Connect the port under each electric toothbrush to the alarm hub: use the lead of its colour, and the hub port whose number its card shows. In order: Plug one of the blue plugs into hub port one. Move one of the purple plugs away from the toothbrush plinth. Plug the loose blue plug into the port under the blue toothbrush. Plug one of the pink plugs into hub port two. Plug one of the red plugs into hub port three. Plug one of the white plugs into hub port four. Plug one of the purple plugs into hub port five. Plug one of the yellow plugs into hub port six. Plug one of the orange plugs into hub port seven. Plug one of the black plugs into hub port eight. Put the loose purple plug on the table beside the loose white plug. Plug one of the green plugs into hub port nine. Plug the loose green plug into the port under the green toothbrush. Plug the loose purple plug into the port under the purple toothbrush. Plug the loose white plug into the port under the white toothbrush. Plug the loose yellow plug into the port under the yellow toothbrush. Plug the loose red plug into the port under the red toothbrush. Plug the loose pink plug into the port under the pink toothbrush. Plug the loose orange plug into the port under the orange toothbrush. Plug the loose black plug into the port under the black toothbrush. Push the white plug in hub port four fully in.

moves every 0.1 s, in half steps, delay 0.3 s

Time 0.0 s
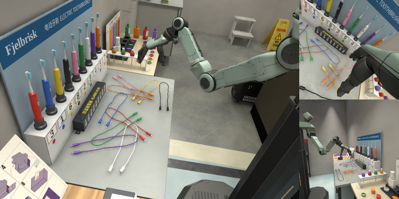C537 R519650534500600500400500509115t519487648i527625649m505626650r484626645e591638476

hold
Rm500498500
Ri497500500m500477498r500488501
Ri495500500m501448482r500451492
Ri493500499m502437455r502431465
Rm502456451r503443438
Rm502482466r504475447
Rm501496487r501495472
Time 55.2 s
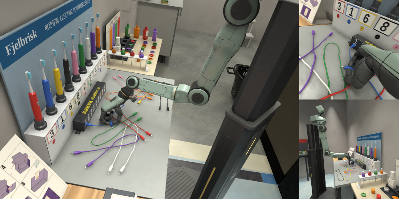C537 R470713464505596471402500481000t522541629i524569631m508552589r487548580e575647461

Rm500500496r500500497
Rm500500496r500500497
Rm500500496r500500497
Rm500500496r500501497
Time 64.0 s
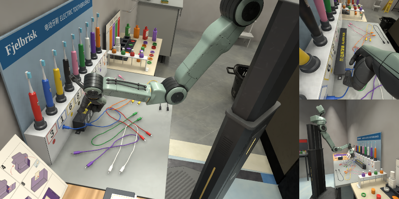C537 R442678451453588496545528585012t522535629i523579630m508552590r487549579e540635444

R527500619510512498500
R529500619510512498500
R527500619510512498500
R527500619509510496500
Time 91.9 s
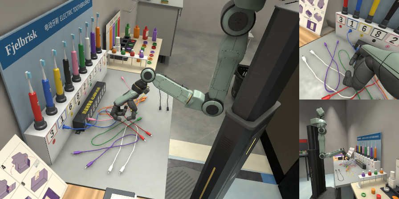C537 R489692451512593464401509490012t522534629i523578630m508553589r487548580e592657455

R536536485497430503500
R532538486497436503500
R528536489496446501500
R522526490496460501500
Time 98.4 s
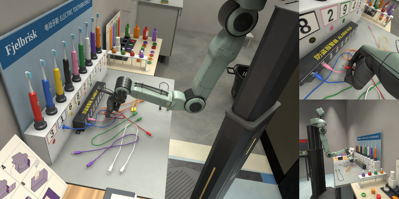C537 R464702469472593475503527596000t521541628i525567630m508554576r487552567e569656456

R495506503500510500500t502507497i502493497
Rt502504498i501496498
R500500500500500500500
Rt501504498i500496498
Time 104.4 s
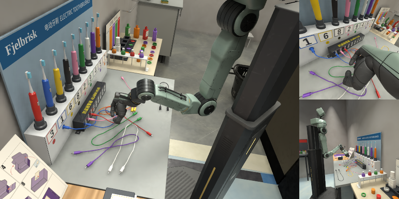C537 R479679431470592474458512590011t522535628i523578631m508552590r486548579e586657456

R532552437503470505500
R527566448503474503500
R522572456501478504500
R519570460501482504500
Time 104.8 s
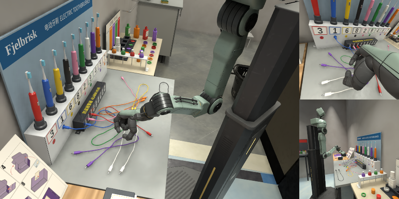C537 R488683414475592472434505575011t522535628i523578631m508552590r486548579e591657459

R519562467500484502500
R515544476500488502500
R508528484500492502500
R504514493
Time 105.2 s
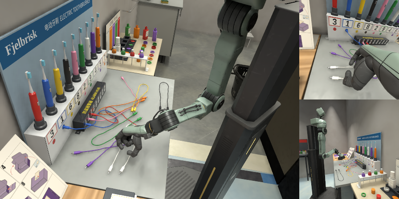C537 R494697404476593470423501564011t522535628i523578631m508552590r486548579e595657464

hold
R500500500
hold
hold
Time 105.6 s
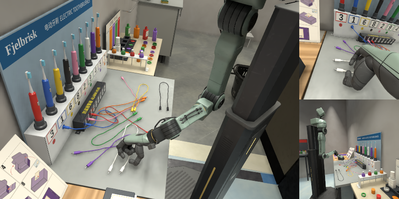C537 R496704400477593470419499559011t522535628i523578631m508552590r486548579e595656465

R494506493
R490514486
R486522477501500498500
R483530473503500497500
R485530479503500497500
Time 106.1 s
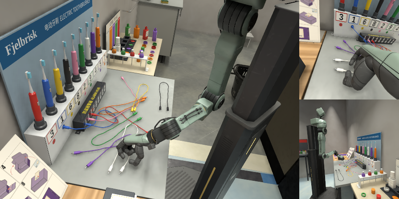C537 R495705399477592469419500559011t522535628i523578631m508552590r486548579e595657465

R491528490
R497520497
R500514500
hold
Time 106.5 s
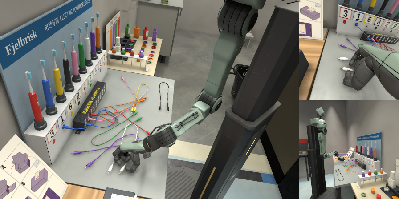C537 R492712394479594471419500558011t522535628i523578631m508552590r486548579e589657459

Ri500501500
Rt500500501i500499500
R502506501t500504501i501496501
hold
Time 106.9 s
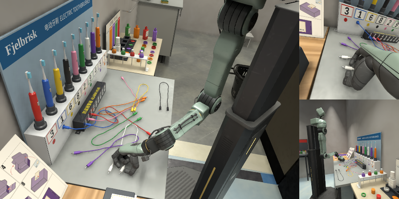C537 R492714394479593471419500558011t522535628i523578630m508552590r486548579e589657459

R500506502i500495500
Rt499502500i500495500
Ri500495500
Rt499502500i500495500
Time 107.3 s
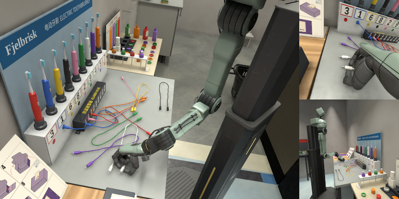C537 R492714394479593471419500558006t523538628i524574631m508552590r486548579e589657459

Rt499503501i500495501
Rt499500500i500499499
Rt500504498i501496497m500500497r500500498
Rt501508496i502493495m500499496r500500496
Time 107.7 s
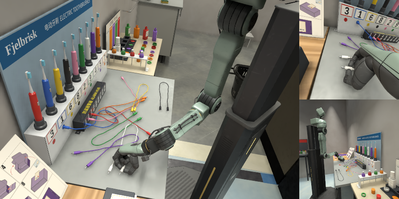C537 R492714394479593471419500558001t523540628i524568631m508552590r486548579e589657459

Ri502492496
Rt500509497i501491496m500500496r500500497
Rm500500496r500500497
Rt500510497m500500496r500500497
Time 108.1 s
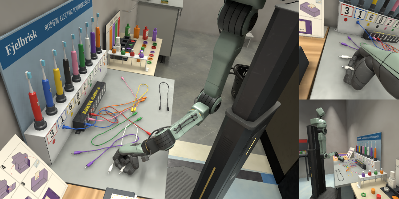C537 R492714394479593471419500558000t523541627i525567629m508551586r486549576e589657459

Rm500500496r500501497
Rm500500496r500501497
hold
R500500502m500501497r500501497
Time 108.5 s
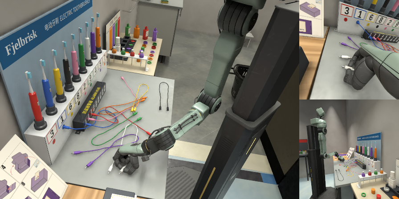C537 R492714394479593471419500558000t523541628i525567630m508551582r486549573e589657459

R501492504502500500500
R507478511t500508497i501493497m500502498r500501498
R513464520501502498500t501505497i501496498r500502498
R525460537501506498500t500504498
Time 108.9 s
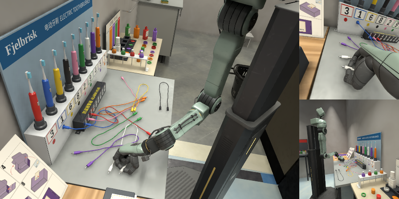C537 R492713394479594471419500558000t523541628i525567630m508552577r486550569e589657459

R533460550500510498500i501496498
R542464562501512496500
R546464571501514496500t501505497i501495497
R546466573501516496500t501507497i501494497
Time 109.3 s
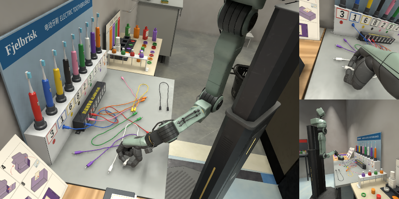C537 R496706400480594473421500561000t523541628i525567630m508554576r486552567e592657462

R545468576503518495500i501493496
R538476579503520495500t500509496i501492496
R528482584502520493500i502491496
R523488587502522493500
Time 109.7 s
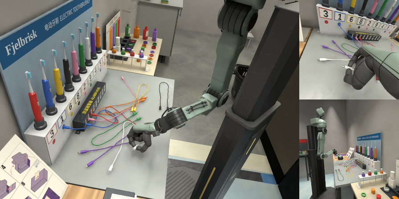C537 R506698416480595475428503569000t523541628i525567630m508554576r486552567e602655471

R518492590502526493500t501511495i502490495
R514494591501528494500
R509494590501528494500
R494498586501530494500
